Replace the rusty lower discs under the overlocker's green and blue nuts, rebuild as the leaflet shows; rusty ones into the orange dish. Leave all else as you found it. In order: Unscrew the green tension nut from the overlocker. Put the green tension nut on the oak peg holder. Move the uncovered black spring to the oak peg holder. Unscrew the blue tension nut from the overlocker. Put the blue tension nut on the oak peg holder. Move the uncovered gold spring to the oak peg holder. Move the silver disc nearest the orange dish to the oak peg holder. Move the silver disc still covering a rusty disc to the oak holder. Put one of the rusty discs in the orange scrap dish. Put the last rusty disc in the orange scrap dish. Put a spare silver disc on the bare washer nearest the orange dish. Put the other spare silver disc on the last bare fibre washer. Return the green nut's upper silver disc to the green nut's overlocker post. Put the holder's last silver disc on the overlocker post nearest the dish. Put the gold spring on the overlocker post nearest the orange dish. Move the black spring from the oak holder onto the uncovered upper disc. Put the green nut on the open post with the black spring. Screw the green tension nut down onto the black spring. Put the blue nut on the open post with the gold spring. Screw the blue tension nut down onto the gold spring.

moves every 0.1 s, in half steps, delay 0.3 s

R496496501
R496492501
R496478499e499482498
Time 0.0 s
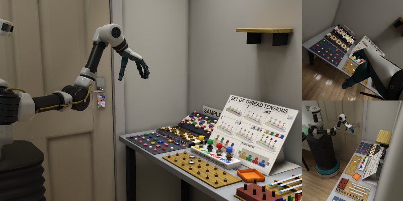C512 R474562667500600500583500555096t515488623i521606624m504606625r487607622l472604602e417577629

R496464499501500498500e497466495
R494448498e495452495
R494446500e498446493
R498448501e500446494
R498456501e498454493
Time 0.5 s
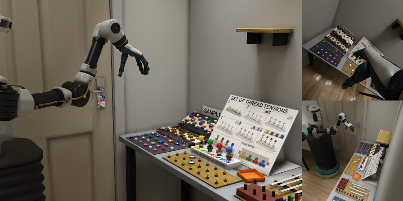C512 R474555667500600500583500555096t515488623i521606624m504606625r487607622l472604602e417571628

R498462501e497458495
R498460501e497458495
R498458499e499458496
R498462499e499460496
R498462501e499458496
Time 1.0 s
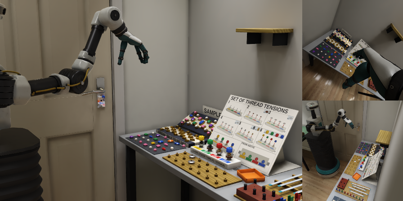C512 R474543667500600500583500555096t515488623i521606624m504606625r487607622l472604602e416557626

R498462501e499460498
R498466501e499464498
R498474501e497470497
R498486501
R496494501500500500500
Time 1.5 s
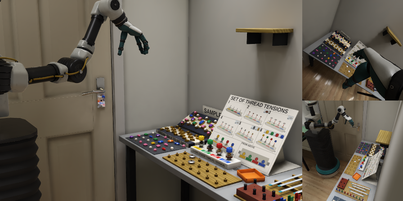C512 R474533667500600500583500555096t515488623i521606624m504606625r487607622l472604602e415547625

R496502501
hold
hold
hold
B502496504
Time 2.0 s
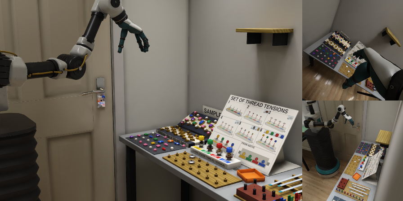C512 R475532667500600500583500555096t515488623i521606624m504606625r487607622l472604602e415545625

B506488512
B512477521
B517468530
B521460538
B525453544
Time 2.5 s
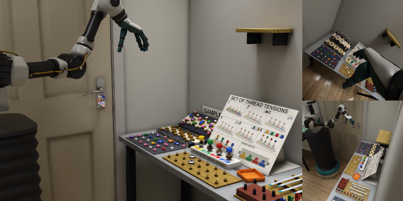C512 R475531670501600500582500558096t515488623i521606624m504606625r487607622l472604602e419545625

B529448549
B531445553
B531444555
B531444554
B531445553
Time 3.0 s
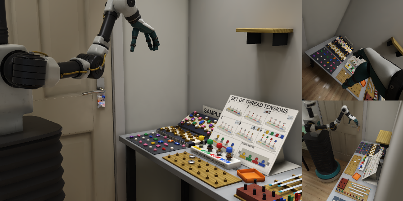C512 R489532678500600500570500571096t515488623i521606624m504606625r487607622l472604602e439545625

B528449550
B525455544
B521461537
B516469529
B511479520
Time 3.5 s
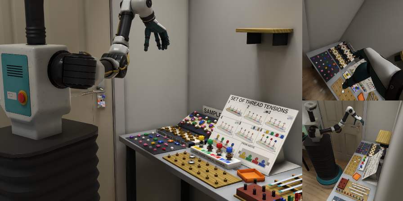C512 R500532691500600500555500583096t515488623i521606624m504606625r487607622l472604602e460545630

B506489511
hold
hold
hold
hold
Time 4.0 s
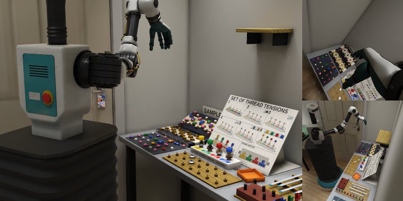C512 R502532697500600500549500587096t515488623i521606624m504606625r487607622l472604602e467545633

hold
hold
hold
hold
hold
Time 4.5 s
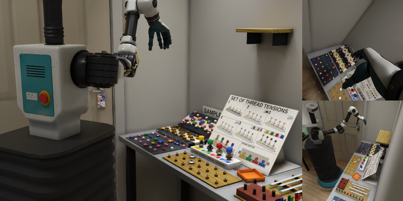C512 R502532697500600500549500587096t515488623i521606624m504606625r487607622l472604602e468545632

hold
E494509
E479532
E459564
E443589
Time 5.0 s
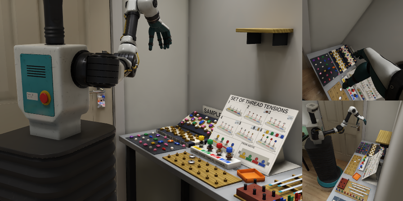C512 R502532697500600500549500587096t515488623i521606624m504606625r487607622l472604602e468545632

E439596
E448582
E467551
hold
hold
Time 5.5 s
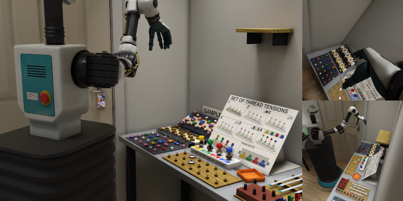C512 R502532697500600500550500587096t515488623i521606624m504606625r487607622l472604602e468545632

hold
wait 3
R498498499
R501502498
R511512496501504503500
R525524493502506505500
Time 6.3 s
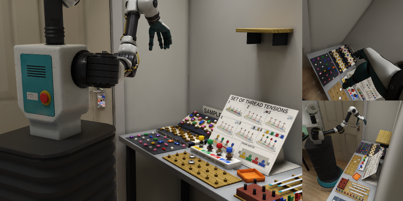C512 R502532697500600500549500587096t515488623i521606624m504606625r487607622l472604602e468545632

R541538491501508507500
R553554488501512507500
R563566479503516508500
R571576472502516510500
R577586463502518510500
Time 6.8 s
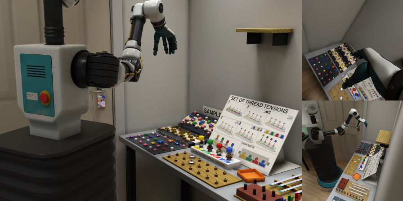C512 R511541695495600501555502583096t515488623i521606624m504606625r487607622l472604602e473552631

R582596452501522507500
R582602442502522505500
R581602433502522505500
R577600422501522503500
R572598413498522499500
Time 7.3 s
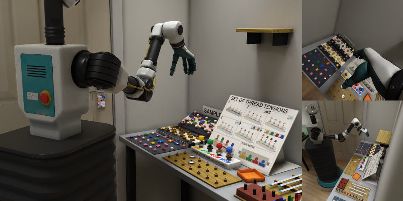C512 R533566684488599505569505572096t515488623i521606624m504606625r487607622l472604602e486573621

R564592408497520497500
R556582406497518497500
R547574405498516495500
R539564406496512494500
R527552412494508493500
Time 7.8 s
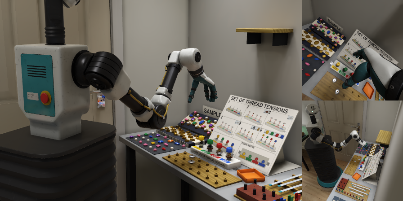C512 R552593661489599507582505558096t515488623i521606624m504606625r487607622l472604602e497595599

R520542419495506491500
R513534429494506493500
R507526438494504493500
R504520450
R500514459495500496500
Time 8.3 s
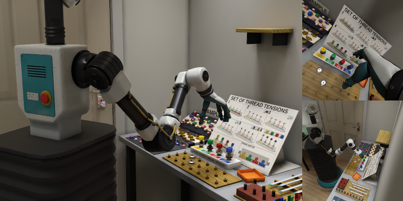C512 R561607638496600504586502550096t515488623i521606624m504606625r487607622l472604602e502606573

R498508469
R496506479497500497500
R497502488
hold
hold
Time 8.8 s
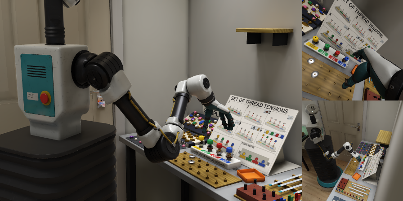C512 R562612627500600500587500550096t515488623i521606624m504606625r487607622l472604602e504608559

hold
hold
hold
R496494500
hold
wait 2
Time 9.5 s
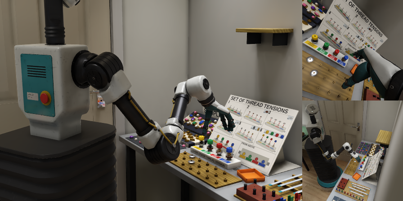C512 R562612627500600500587500550096t515488623i521606624m504606625r487607622l472604602e504608559

hold
Ri501500500r500492501l500499501
Ri502500500m501500500r500462496l502480507
Rm502500500r502438471l505448498
Ri502500500m502500500r502448450l507438471
Rr503476452l505461452
Rl502488464
Rl500501484
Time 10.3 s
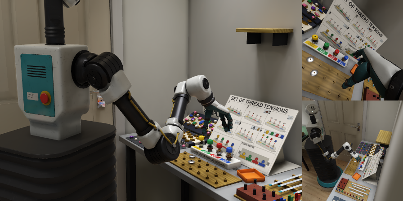C512 R562612627500600500587500550096t515488623i523605624m505606625r488552604l475563606e504608559

Rr500500498
R498496506500502500500t500511501i500485501m500488500r500500499l500500497
R497496512500508500500t500512501
R498500530500512500500t500513501i500488500m500488500
R498502549500512500500t500512500i500489500m500488500
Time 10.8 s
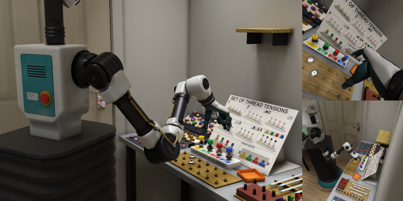C512 R562612627500600500587500550096t515488623i524604625m506606625r490540567l478539561e504608560

R497504568500512500500t500512500i500488500m500488500
R497506584500514500500t500511500i500488500m500488500
R498512591499514497500t500511500i500490500m500488500
R499516593501512498500t500510500i500495500m500493500
R498520586501512498500t500503500i500497500m500495500
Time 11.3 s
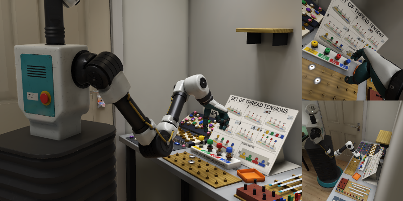C512 R562613639499600500592501540058t515509624i524580626m506584625r490540566l478539560e496607580

R497524573501512498500t500503500m500497500
R498528556501512498500i500497500
R497530538500514500500t501510498i499494499m500495498r500500498l501501498
R497526523500514500500t500503499i500498499m500498499r499500500l501501500
R498520510501512498500t500499500i500502500m500501500r500500501
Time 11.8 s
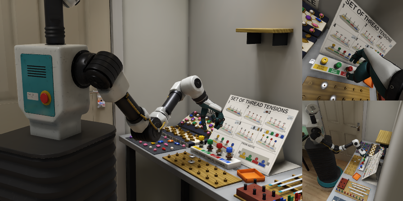C512 R562619662500600500596500529039t515519625i524573626m506573625r490540566l478539560e489599599

R497508501503510499500r500500501l500500501
hold
R498498499
hold
R498496499
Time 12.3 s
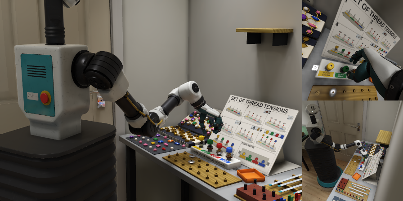C512 R562625666500600500598500519035t515522624i524572625m506572625r490540566l479539560e488597602

hold
hold
R497496497
hold
hold
hold
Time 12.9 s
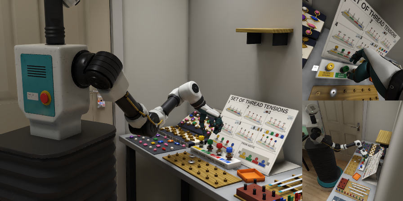C512 R562625666500600500598500519036t515521624i524572625m506573625r490540566l479539560e488598601

R498506499
R498520499
R498534499
R498540499
R497534501
R497522501
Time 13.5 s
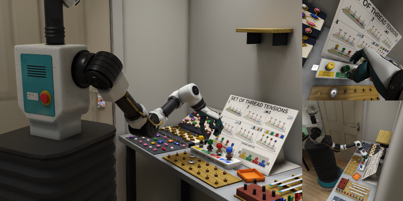C512 R562630666500600500598500519036t515521624i524572625m506573625r490540566l479539560e488598601

R498508499
hold
hold
hold
Rt500505500i500495500m500496500
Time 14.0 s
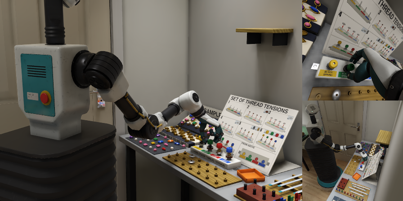C512 R562636666500600500598500519036t515521624i524572625m506573625r490540566l479539560e487599600

hold
Rt500505500i500495500m500496500
Rt500504500i500495500m500496500
Rt500503500i500495500m500496500
Rt500503500i500495500m500496500
Rt500499500i500495500m500496500
